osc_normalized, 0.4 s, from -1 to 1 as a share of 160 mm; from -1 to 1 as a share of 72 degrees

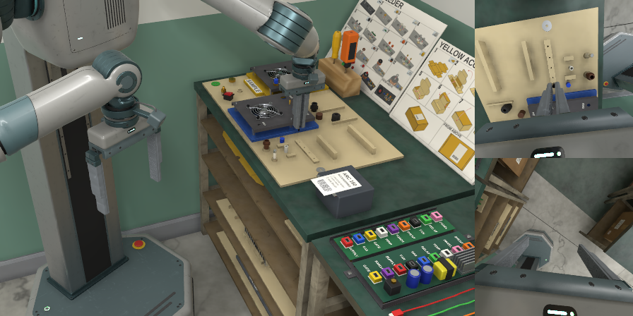R 467 -232 300, 0 0 -100, 0 -100 0, 128. L 378 510 81, 0 0 -100, -47 -88 0, 8. Base. Camera 1230 -819 1027, -52 64 -57, 77 64 1

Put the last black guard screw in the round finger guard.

[0.000, 0.000, 0.000, 0.000, 0.000, 0.000, -1.00, -0.590, 0.297, 0.071, 0.000, 0.000, 0.000, 0.92, 0.000, 0.000, 0.000]
